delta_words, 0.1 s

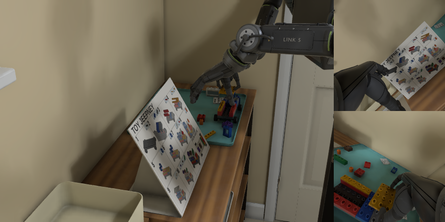R 253 688 1745, -8 97 -22, -94 0 34, 35, tips 13 7 96, 13 72 97, 6 37 53, -8 36 47, -18 36 43. L 118 450 1064, 0 100 0, 95 0 -32, 81, tips 13 10 103, 18 -89 104, 3 -90 105, -11 -90 102, -24 -88 86. Base. Camera 1570, 0 41 91, 100 1 0

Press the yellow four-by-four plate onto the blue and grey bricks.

R right 13 down 20 near 10 tipnear 1 ccw 2 close 15t500511499i501489498m500500500r500500500l500500500 L down 1 tipaway 0 B500500500
